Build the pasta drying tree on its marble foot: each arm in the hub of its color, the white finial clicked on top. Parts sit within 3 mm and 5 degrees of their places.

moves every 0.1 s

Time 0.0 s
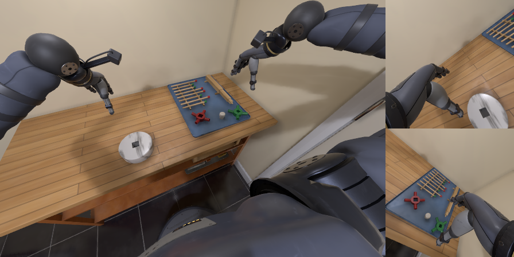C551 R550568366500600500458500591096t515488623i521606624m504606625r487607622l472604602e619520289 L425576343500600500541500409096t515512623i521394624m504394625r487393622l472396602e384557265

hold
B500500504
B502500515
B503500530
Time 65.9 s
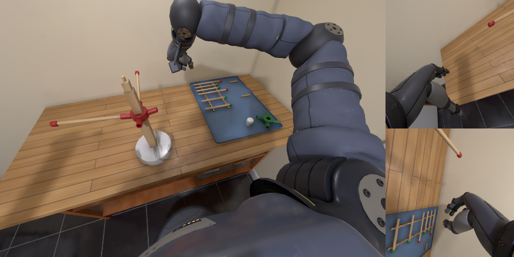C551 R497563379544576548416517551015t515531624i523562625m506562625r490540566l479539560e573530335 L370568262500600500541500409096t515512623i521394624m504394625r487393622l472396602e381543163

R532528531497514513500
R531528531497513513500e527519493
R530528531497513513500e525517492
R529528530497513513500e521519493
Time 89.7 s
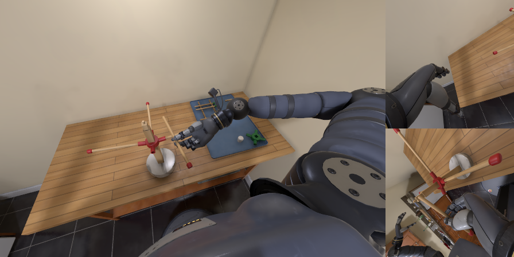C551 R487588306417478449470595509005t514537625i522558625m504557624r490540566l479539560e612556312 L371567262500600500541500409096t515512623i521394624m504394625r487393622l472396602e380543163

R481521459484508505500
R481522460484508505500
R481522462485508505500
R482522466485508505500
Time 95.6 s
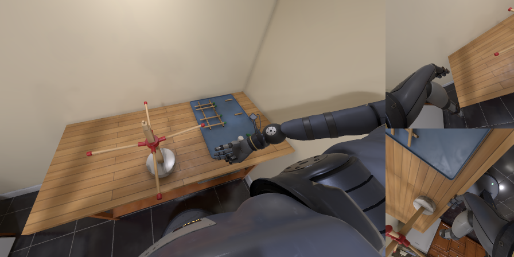C551 R529624316403519486517598511066t515506625i523587626m506587626r490540566l479539560e624538292 L370568262500600500541500409096t515512623i521394624m504394625r487393622l472396602e380543163

R538508524508501483500
R537508524507500482500
R535508524507500482500
R534508524507500482500
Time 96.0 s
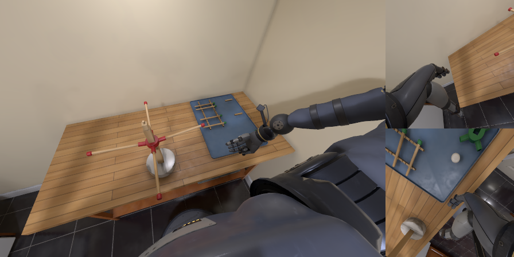C551 R546629327411545490542588522066t515506625i523587626m506587626r490540566l479539560e620527293 L370568262500600500541500409096t515512623i521394624m504394625r487393622l472396602e380543163

R534507523507501482500
R534507523507501482500
R533507523507500483500
R533506523507500483500
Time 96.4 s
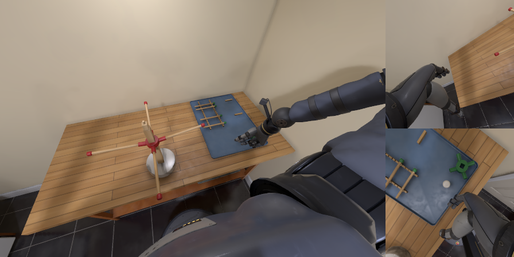C551 R561633337426567496563571530066t515506625i523587626m506587626r490540566l479539560e614519298 L371568262500600500541500409096t515512623i521394624m504394625r487393622l472396602e381543163

R534506523507501482500
R534506523508501482500
R533506522508500482500
R533506522508500482500
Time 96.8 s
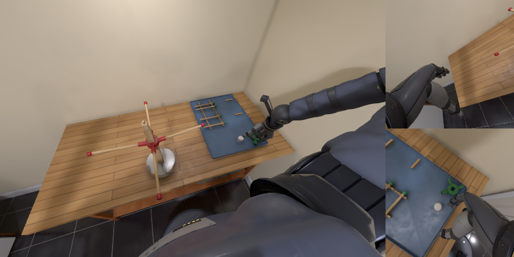C551 R576636347447585505580548536066t515506625i523587626m506587626r490540566l479539560e614520299 L370567262500600500541500409096t515512623i521394624m504394625r487393622l472396602e380543163

R532508520508500482500
R531509519508500482500e506518503
R529511518508500482500e506524505
R526514517508501483500e508531503
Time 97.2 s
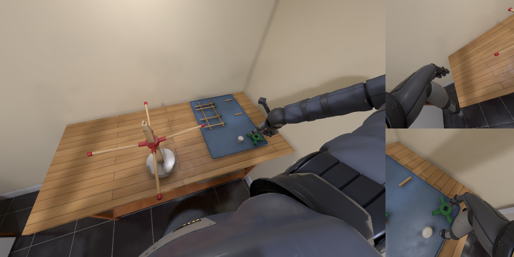C551 R591641356471595515589520541066t515506625i523587626m506587626r490540566l479539560e617529300 L370568262500600500541500409096t515512623i521394624m504394625r487393622l472396602e381543163

R520515513507501486500e509534500
R513515508505500488500
R507512504504500491500
R504511501503500494500
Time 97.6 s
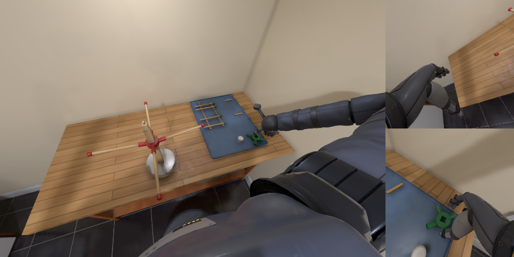C551 R596647359487597522591503541066t515506625i523587626m506587626r490540566l479539560e621543299 L370568262500600500541500409096t515512623i521394624m504394625r487393622l472396602e380543163

R501507501502500497500
R500504500501500498500
R500502500
hold
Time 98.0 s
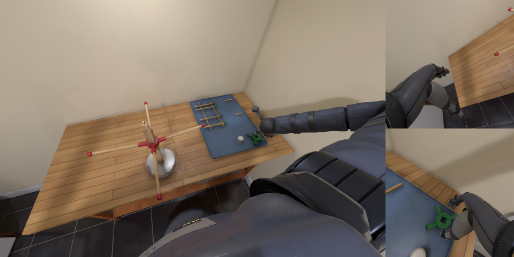C551 R597649360489597523591500541066t515506625i523587626m506587626r490540566l479539560e622549298 L370568262500600500541500409096t515512623i521394624m504394625r487393622l472396602e381543163

hold
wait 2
R500511501
R500523501
R500526500
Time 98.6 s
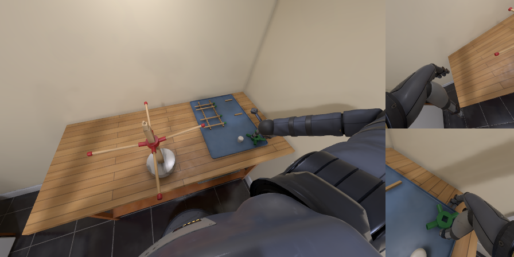C551 R597654360489597523591500541066t515506625i523587626m506587626r490540566l479539560e623556295 L371568262500600500541500409096t515512623i521394624m504394625r487393622l472396602e381543163

R500521501
R499513501
R499506500
R500502499
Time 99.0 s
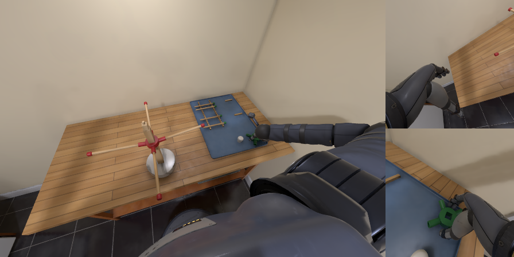C551 R597660360489597523591500541066t515506625i523587626m506587626r490540566l479539560e623566292 L370568262500600500541500409096t515512623i521394624m504394625r487393622l472396602e380543163

hold
hold
hold
Rt502513500i498491500m498493500
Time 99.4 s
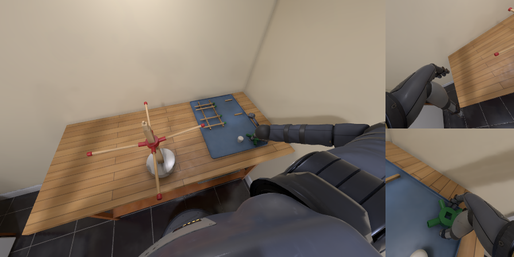C551 R597660360489597523591500541066t515506625i523587626m506587626r490540566l479539560e623566292 L370568262500600500541500409096t515512623i521394624m504394625r487393622l472396602e380543163

hold
Ri498492500m498493500
Rt501505500i499493500m499493500
Rt501507500i499492500m500493500
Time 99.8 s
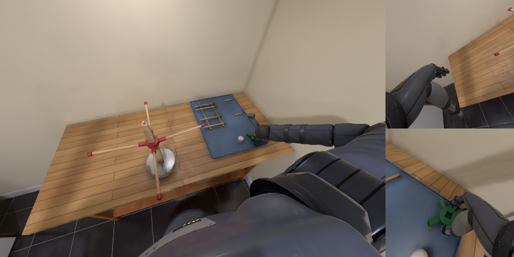C551 R597660360489597523591500541048t516516625i521579626m504579626r490540566l479539560e623566292 L370568262500600500541500409096t515512623i521394624m504394625r487393622l472396602e381543163

Rt501507499i500492499m500493499
Rt501508499m500492499
Rt500509499i500494499m500492498
Ri500496500m500494499
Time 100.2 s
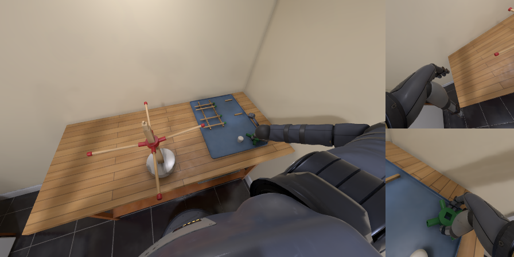C551 R597660360489597523591500541046t517514625i521576625m504575626r490540566l479539560e623566292 L370568262500600500541500409096t515512623i521394624m504394625r487393622l472396602e381543163

hold
hold
R500499500
R500497500
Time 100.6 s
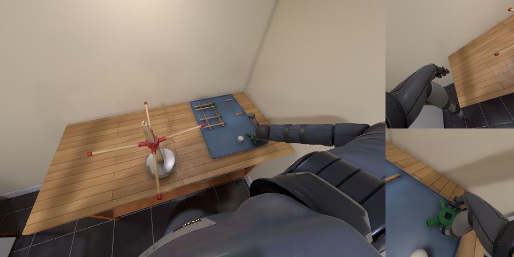C551 R597660360489597523591500541046t517514625i521576626m504575626r490540566l479539560e623566292 L370568262500600500541500409096t515512623i521394624m504394625r487393622l472396602e381543163

R500493500
R500489500
R500487500
R500487500
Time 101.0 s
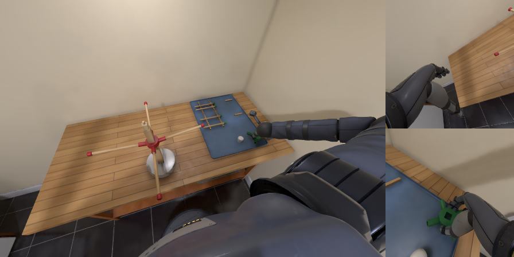C551 R597656360489597524591500541046t517514625i521576626m504575626r490540566l479539560e623560294 L370568262500600500541500409096t515512623i521394624m504394625r487393622l472396602e381543163

R500492501
hold
hold
hold
R495491500500497500500
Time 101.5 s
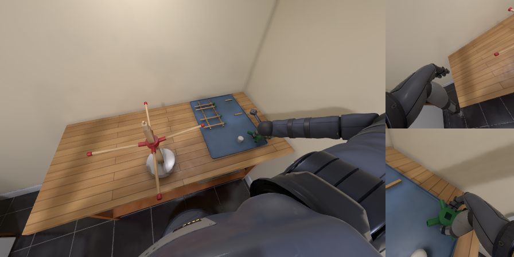C551 R597654360489597523591500541046t517514625i521576626m504575626r490540566l479539560e623557295 L370568262500600500541500409096t515512623i521394624m504394625r487393622l472396602e380543163

R489481500499494500500
R480474501499493499500
R471471502499492498500
R464469503498492498500
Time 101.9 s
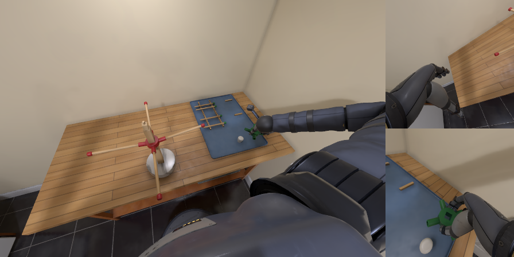C551 R589644361489597521587499550046t517514625i521576626m504575626r490540566l479539560e622550297 L371568262500600500541500409096t515512623i521394624m504394625r487393622l472396602e381543163

R460469503498492498500
R458470502498492499500
R457470501498491499500
R457470499499491498500
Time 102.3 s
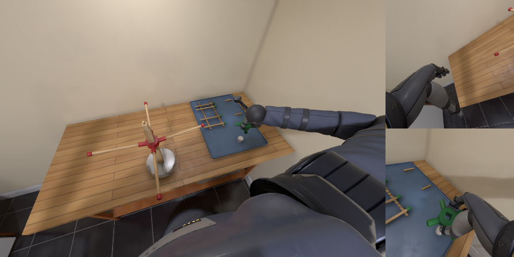C551 R570631361488598516580499560046t517514625i521576626m504575626r490540566l479539560e622566295 L370568262500600500541500409096t515512623i521394624m504394625r487393622l472396602e380543163

R457470498499491498500
R457470497499491499500
R458470496499490499500
R459469493499489500500
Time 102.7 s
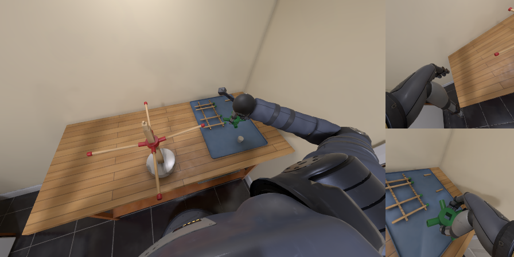C551 R552617360489598513570498571046t517514625i521576626m504575626r490540566l479539560e612583302 L370568262500600500541500409096t515512623i521394624m504394625r487393622l472396602e381543163

R460468490499488500500e475509526
R461468488499487500500e479495529
R462468486499486501500e482481530
R463468484499485502500e485473528
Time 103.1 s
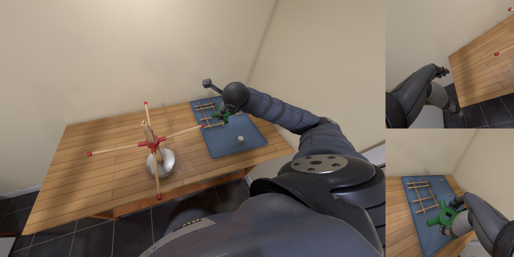C551 R535603355487599510555499583046t517514625i521576626m504575626r490540566l479539560e602582314 L370568262500600500541500409096t515512623i521394624m504394625r487393622l472396602e381543163

R464468482499485502500e485468527
R463470480499485502500e481468527
R462471480499485503500e478472525
R461472480499485503500e475476523
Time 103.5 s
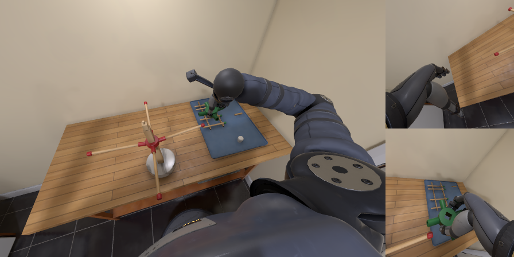C551 R518590346483598506535501594046t517514625i521576626m504575626r490540566l479539560e594569326 L370568262500600500541500409096t515512623i521394624m504394625r487393622l472396602e380543163

R459474479500485503500e471475522
R458477479500485503500e470470520
R457478480500486503500e469466518
R457479481500486503500e469464515
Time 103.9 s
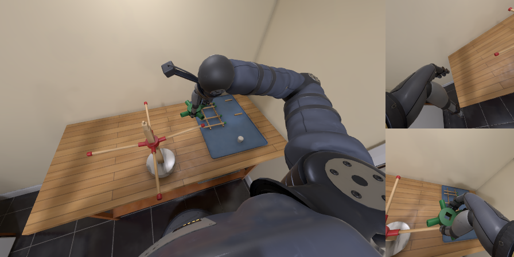C551 R500580337479598502513501599046t517514625i521576626m504575626r490540566l479539560e580557335 L370568262500600500541500409096t515512623i521394624m504394625r487393622l472396602e381543163

R456481481499486503500e470464511
R455483481499486503500e469462507
R454484482500486503500e468462504
R453487482501486503500e465476504
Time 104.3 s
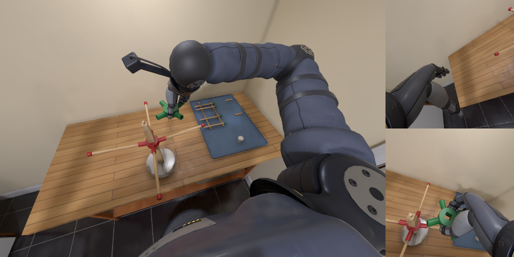C551 R480572329476597496492502600046t517514625i521576626m504575626r490540566l479539560e566540339 L371568262500600500541500409096t515512623i521394624m504394625r487393622l472396602e381543163

R454490483500486503500e463488503
R461496485500487502500
R470500489500489502500
R481504493500491502500
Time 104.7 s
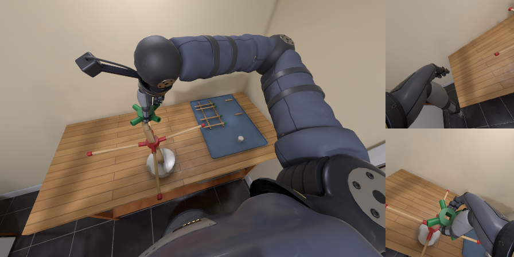C551 R463570322474596492473501596046t517514625i521576626m504575626r490540566l479539560e553537340 L371568262500600500541500409096t515512623i521394624m504394625r487393622l472396602e381543163

R490505497500494501500
R496505499500497501500
R499504499500498501500
R500502500
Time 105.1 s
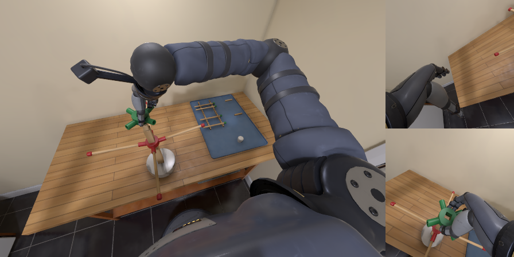C551 R460572321474596490467501594046t517514625i521576626m504575626r490540566l479539560e551539340 L370568262500600500541500409096t515512623i521394624m504394625r487393622l472396602e381543163

R500501500
R500500500
hold
hold
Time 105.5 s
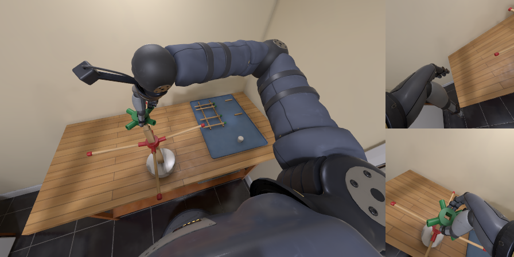C551 R460573321474596490467501594046t517514625i521576626m504575626r490540566l479539560e551540340 L370568262500600500541500409096t515512623i521394624m504394625r487393622l472396602e381543163

R500506501501500499500
R500512501
R500511500501499499500
R500506500
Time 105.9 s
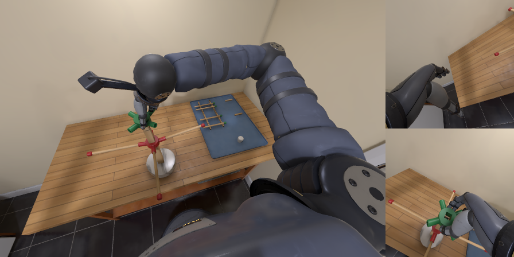C551 R460576321475596491466500594046t517514625i521576626m504575626r490540566l479539560e551541340 L371568262500600500541500409096t515512623i521394624m504394625r487393622l472396602e381543163

R501503500500500500500
hold
hold
R500499500
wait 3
R500500500
R500501500
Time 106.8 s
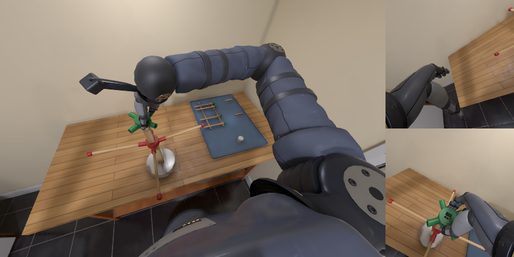C551 R460577322475596491466500594046t517514625i521576626m504575626r490540566l479539560e551542341 L370568262500600500541500409096t515512623i521394624m504394625r487393622l472396602e381543163

R500503500
R500505500
R500509500
R500512500
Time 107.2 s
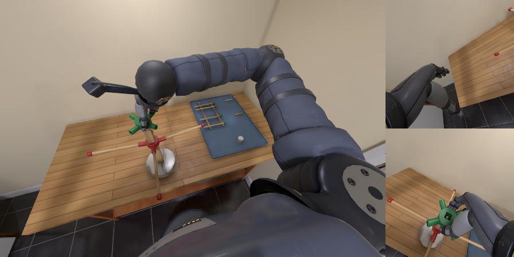C551 R460579322475596491466500594046t517514625i521576626m504575626r490540566l479539560e551543341 L370568262500600500541500409096t515512623i521394624m504394625r487393622l472396602e381543163

R501513500
R501511500
R500507500
R500504500
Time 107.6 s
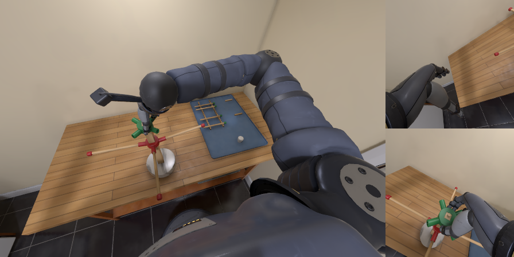C551 R460584322475596491466500594046t517514625i521576626m504575626r490540566l479539560e551546341 L370568262500600500541500409096t515512623i521394624m504394625r487393622l472396602e381543163

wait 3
Rt500505500i500498500m500497500
Rt500499500i500499500m500499500
Rt500499500i500502500m500501500
R500498500t500498500i500503500m500503500e501496500
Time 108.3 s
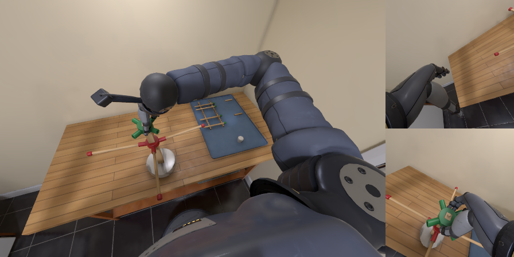C551 R460584322475596491466500594049t517512625i521577626m504575626r490540566l479539560e551546341 L370568262500600500541500409096t515512623i521394624m504394625r487393622l472396602e381543163

R502487501t500497500i500504500m500504500e502490499
R505475502t499493500i500508500m500510500e505484498
R509471503t499494499i501508499m501510499
R511474504t498497499i502506499m502507499
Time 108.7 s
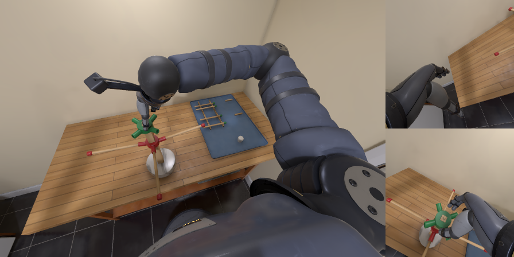C551 R462575322475596491466500594063t517507625i521585626m504585626r490540566l479539560e554540340 L371568262500600500541500409096t515512623i521394624m504394625r487393622l472396602e381543163

R508484503
R503494501
Ri501500500m501500500
hold
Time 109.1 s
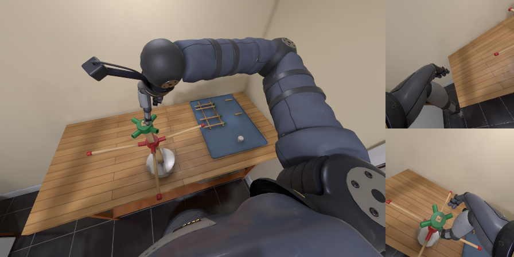C551 R464571323475596491466500594066t515506624i523588625m506588625r490540566l479539560e556539340 L370568262500600500541500409096t515512623i521394624m504394625r487393622l472396602e380543163

hold
hold
R508498506t500509500i500491500m500492500
R515498513499499499500t500513500i500487500m500488500
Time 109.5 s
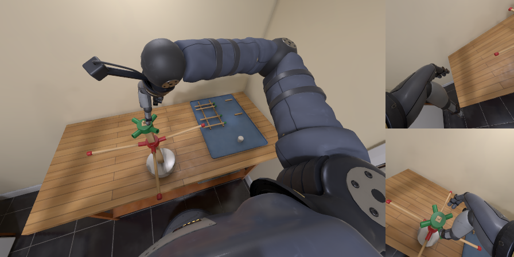C551 R465571324475596491466500594062t515508624i524585625m506586625r490540566l479539560e557539340 L371568262500600500541500409096t515512623i521394624m504394625r487393622l472396602e381543163

R522505521497498500500t500512500i500488500m500488500
R526515527495498501500t500510500i500488500m500488500
R529524531494497501500t500509500i500488500m500488500
R529529533495497502500t500509500i500490500m500489500e547521486
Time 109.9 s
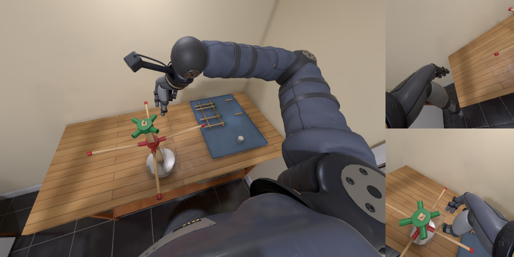C551 R475577334475595484463506593031t515523624i524568625m506569626r490540566l479539560e574546337 L370568262500600500541500409096t515512623i521394624m504394625r487393622l472396602e380543163

R528532532496497502500t500508500i500495500m500494500
R527533530497497502500t500504499i500497499m500497499r500500499l500500499
R527534529498498502500t502519494i498489497m500489496r500500498l500500498
R528534528499498501500t500503499i500499500m500498499r499500500l501500500
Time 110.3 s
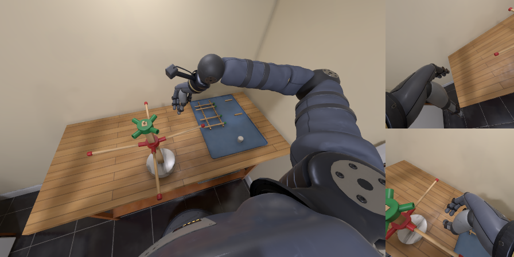C551 R487591348473594478459509591011t516534623i523560624m506560624r490540565l478539559e591555330 L370568262500600500541500409096t515512623i521394624m504394625r487393622l472396602e381543163

R529535527501498501500t501513496i499495498m500494497r500501498l501500499
R529535527503499501500t499492503i501505502m500506502r500500501l500500501
R529535525504500501500m500505502r500500501
R529535524504500501500t499491503
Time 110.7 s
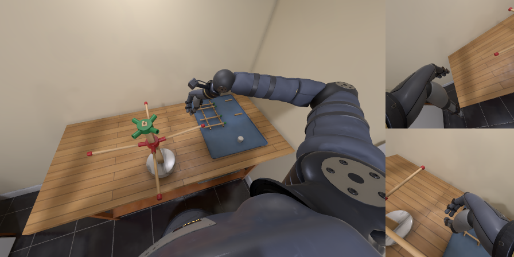C551 R500607359472594480457506590011t516535623i523561625m506561625r490540566l479539559e601560322 L370568262500600500541500409096t515512623i521394624m504394625r487393622l472396602e381543163

R530534523505501500500
R531534523507502498500
R532534522508503497500
R533533521508504496500
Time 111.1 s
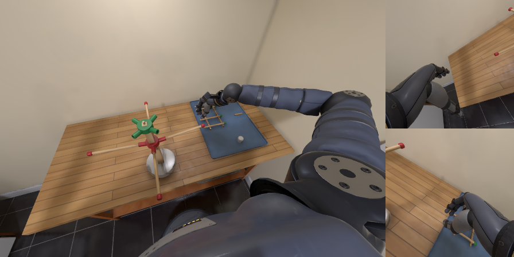C551 R513622370474596489459499591016t515531624i524562626m506562625r490540566l478539560e607562316 L370568262500600500541500409096t515512623i521394624m504394625r487393622l472396602e381543163

R533531521509505494500e507501493
R533531520509506492500
R533532520509507491500
R532533518509508491500
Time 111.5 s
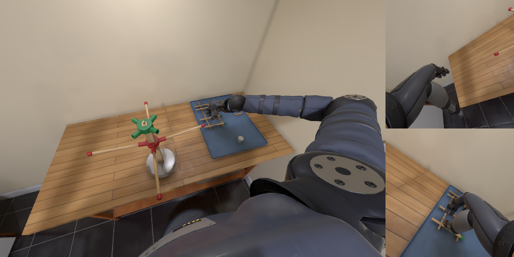C551 R528636379484599504466491594016t515531624i524562626m506562625r490540566l478539560e609564314 L370568262500600500541500409096t515512623i521394624m504394625r487393622l472396602e381543163

R526530514508507492500
R519526510506506494500
R511520506504504496500
R505515503503502497500
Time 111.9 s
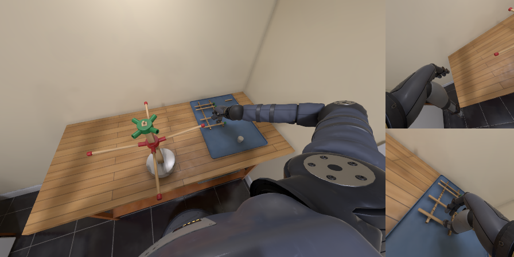C551 R538648384494599514473485595016t515531624i524562626m506562625r490540566l478539560e608569314 L370568262500600500541500409096t515512623i521394624m504394625r487393622l472396602e380543163

R502509502
R501505501
R500502500
R500501500
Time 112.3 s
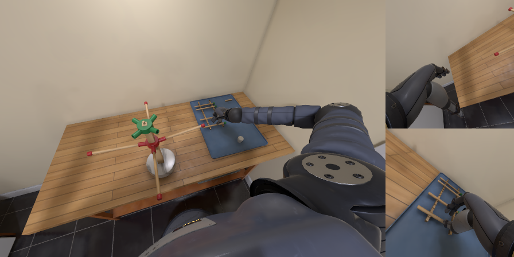C551 R538650385496599515474484595016t515531624i524562626m506562625r490540566l478539560e607570314 L370568262500600500541500409096t515512623i521394624m504394625r487393622l472396602e381543163

hold
hold
hold
R499511500
R499522500500501499500
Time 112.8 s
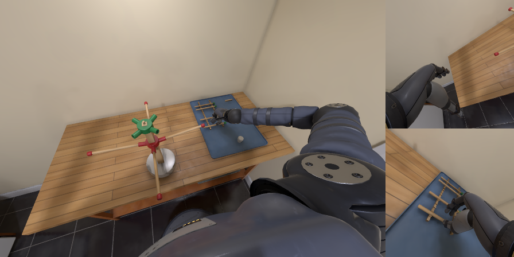C551 R538654385496599515474484595016t515531624i524562626m506562625r490540566l478539560e607571315 L370568262500600500541500409096t515512623i521394624m504394625r487393622l472396602e381543163

R500523499
R500516500
R500508500
hold
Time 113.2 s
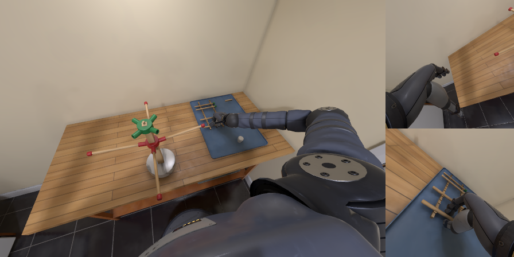C551 R538660385496599515474485595016t515531624i524562626m506562625r490540566l478539560e604575315 L370568262500600500541500409096t515512623i521394624m504394625r487393622l472396602e381543163

hold
hold
Rt500504500i498498500m499497500
Rt500504501i498497500m499496500
Rt500504500i498496499m499496499
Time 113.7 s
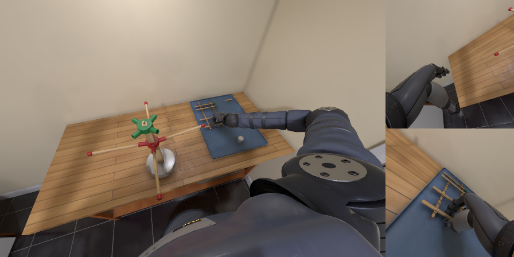C551 R538660385497599515474485595010t515534625i522560626m505559625r490540566l478539560e604575315 L370568262500600500541500409096t515512623i521394624m504394625r487393622l472396602e381543163

Rt500505500i499495499m499495499
Ri500495498m499495498
Rt501508498i500495499m499495498
Rt501511497i500495498m500494497
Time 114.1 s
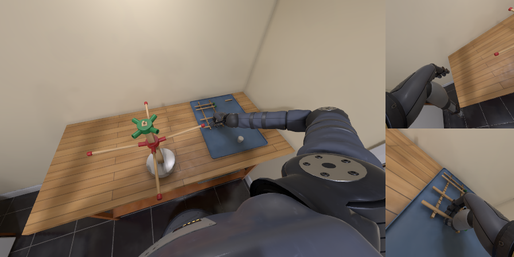C551 R538659385497599515474484595006t515536625i522557625m504557624r490540566l478539560e604575315 L370568262500600500541500409096t515512623i521394624m504394625r487393622l472396602e381543163

Rt500511497
Rt500511497i499494498
Rt499511497i499495498
hold
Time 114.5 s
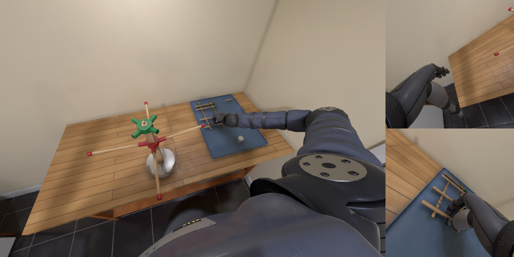C551 R538659385497599515474484595005t514536625i521556625m504556624r490540566l478539560e604575315 L370568262500600500541500409096t515512623i521394624m504394625r487393622l472396602e381543163

hold
R500496500
R500491500
R500485500
